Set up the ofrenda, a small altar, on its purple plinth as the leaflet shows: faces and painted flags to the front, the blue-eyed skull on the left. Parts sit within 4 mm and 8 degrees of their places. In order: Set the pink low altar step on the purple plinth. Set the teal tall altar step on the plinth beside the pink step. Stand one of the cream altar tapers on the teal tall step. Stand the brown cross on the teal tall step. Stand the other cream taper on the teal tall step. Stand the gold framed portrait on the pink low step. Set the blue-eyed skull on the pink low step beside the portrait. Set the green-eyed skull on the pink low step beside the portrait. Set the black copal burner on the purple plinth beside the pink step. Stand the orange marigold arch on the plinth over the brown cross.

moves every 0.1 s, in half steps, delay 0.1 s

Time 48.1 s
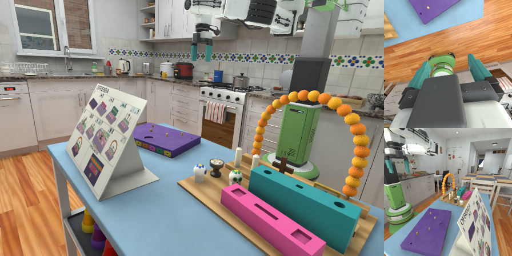C517 R509498522500600500436500577094e557453456

hold
B502501501
B506503503
B512506505
B519510507
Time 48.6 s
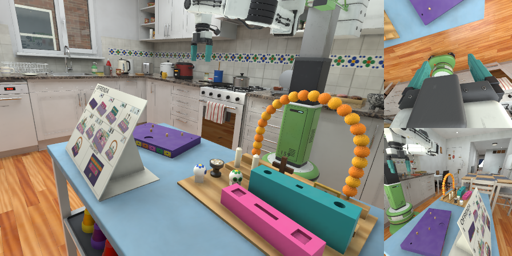C517 R508498519500600500436500576094e557453454

B524513509
B527515511
B530516512
B533517513
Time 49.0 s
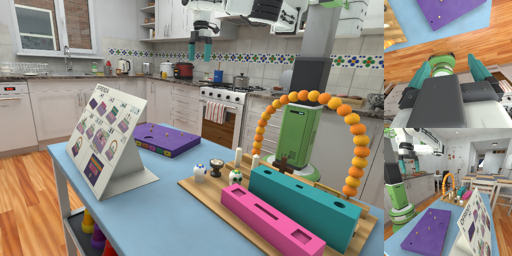C517 R506498502500600500433500575094e556453441

B534518513
B533518513
B531516513
B529515511
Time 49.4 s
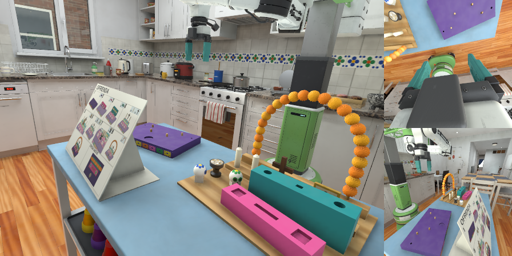C517 R503498480500600500430500572094e556453421

B525513509
B519510508
B513507506
B507503502
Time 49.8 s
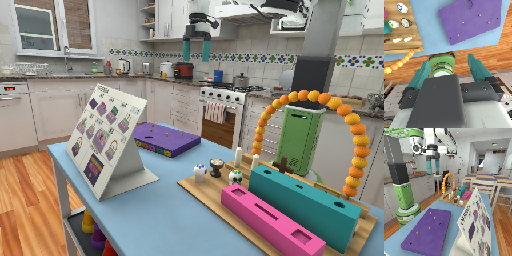C517 R502498466500600500429500570094e556453406

hold
hold
hold
hold
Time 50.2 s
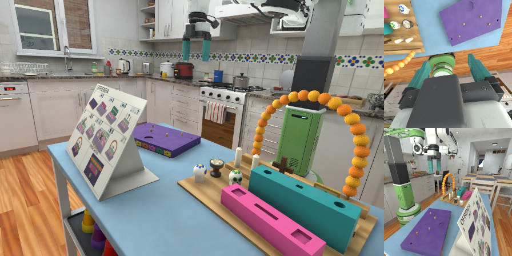C517 R501498464500600500428500570094e556453404

hold
R505504490500494500480
R510512476500488500500
R515522458500480500500
R521530444500474500500
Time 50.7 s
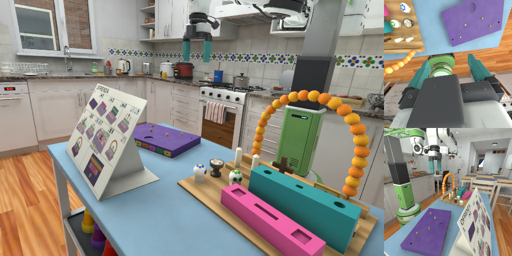C517 R502499462500600500425500567094e558454402

R525536430500468500500
R527540423500464500500e575520471
R530542418500462500500
R532544417500462500500
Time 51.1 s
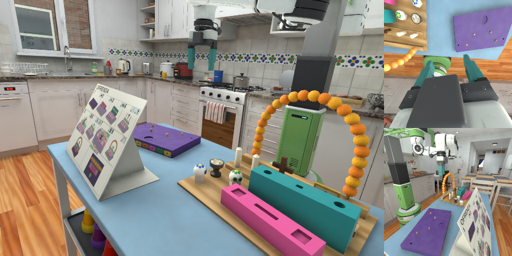C517 R508507448500600500412500548074e572459397

R531546414500462500500
R532546411499462498500
R534546411498464499500e571522493
R533546409498466501500e570518496
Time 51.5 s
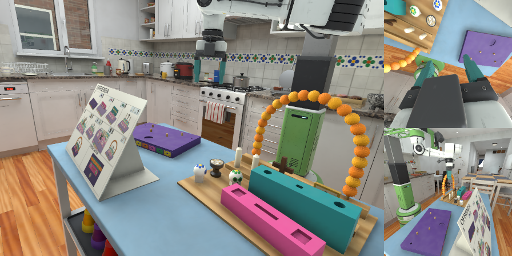C517 R515517429500600501402500521074e589465394

R531546409500466500500e566520499
R533548409500466500500e559522503
R532548411498468501500e554520505
R533548409498470501500e548522507
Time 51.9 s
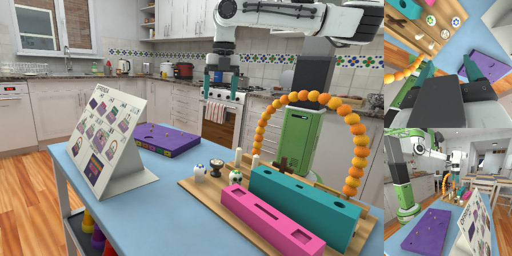C517 R521526412500600501400500498074e603470394

R533546409500472500500e540520507
R533546409500472500500e533518507
R531546409498474501500e525518507
R532548411498476501500e517518507
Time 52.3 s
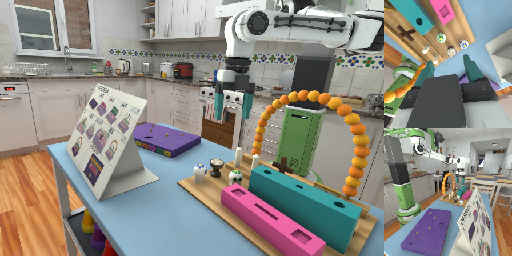C517 R530537390500600501404500474074e612474396

R533548409498476501500e512516507
R533548409500476500500e504518507
R534548411500478500500e497516505
R532546411498480501500
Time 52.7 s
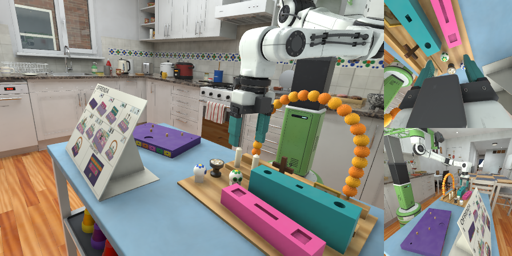C517 R537548371500600501410500457074e615478398

R529544414498482501500
R526542425498486501500
R519542444498490501500
R511542466
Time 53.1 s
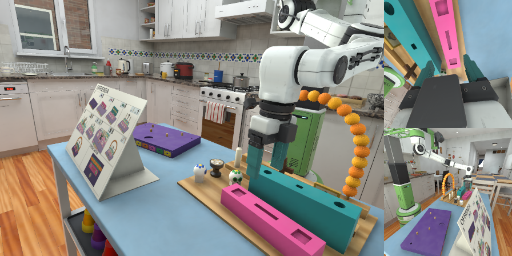C517 R545558353500600501417500445074e611482398

R502534485498498501500
R500524494
hold
hold
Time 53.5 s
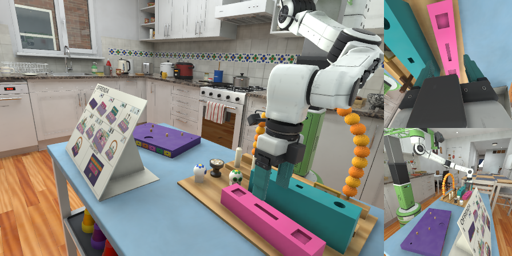C517 R546566348500600500418500443074e607485399

hold
R501500502
Re499492496
R498500501e495480491
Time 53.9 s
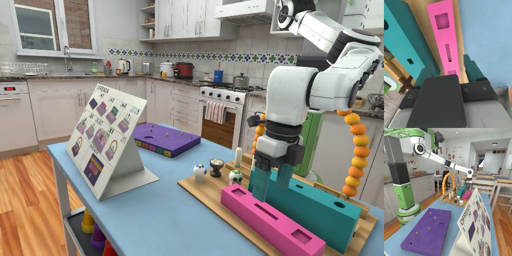C517 R546566348500600500418500443074e607485399

Re494470487
R500498500e493464485
Re494464487
Re490466488
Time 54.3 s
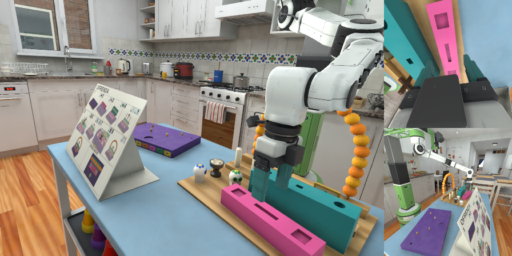C517 R546566348500600500418500443074e606479397

Re491470490
Re489468491
Re489466491
Re489472493
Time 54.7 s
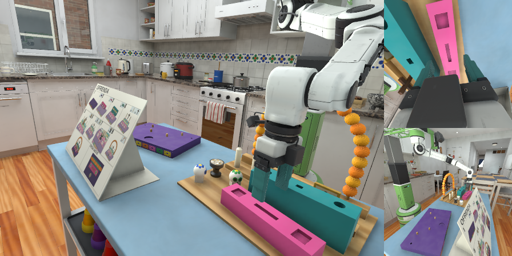C517 R546566348500600500418500443074e604472395

hold
hold
hold
R500512500
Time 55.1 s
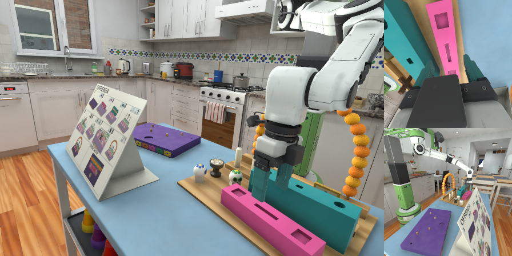C517 R546566348500600500418500443074e603469394

R500526500
R498536501
R498538501
R498532501
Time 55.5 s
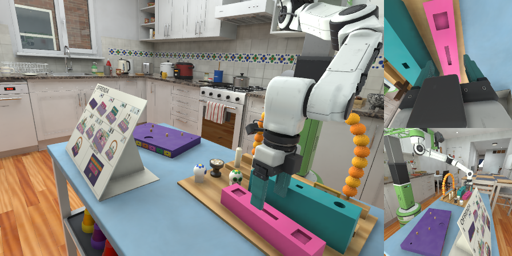C517 R546572348500600500418500443074e601473395

R498520501
R500508500500500500500
hold
hold
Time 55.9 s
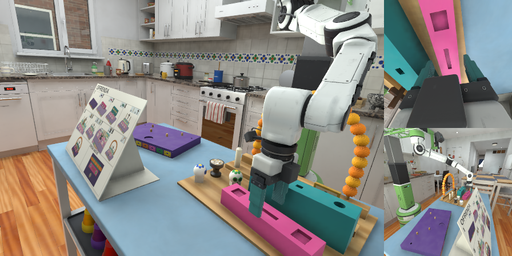C517 R546576348500600500418500443074e599476396

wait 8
R500502500
R500506500
R500510500
R502510499
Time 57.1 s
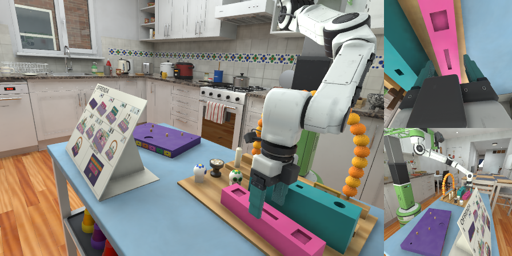C517 R546577348500600500418500443074e599477396

R500510500
R500512500
R500512500
R500510500
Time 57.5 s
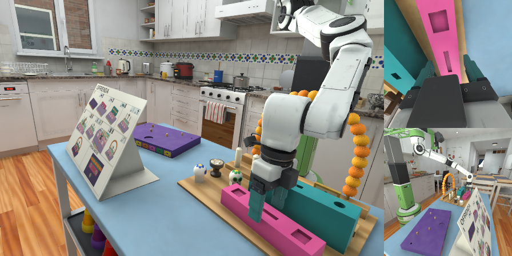C517 R546580348500600500418500443074e598479397

R500510500
R500510500
R501510502
R501512502
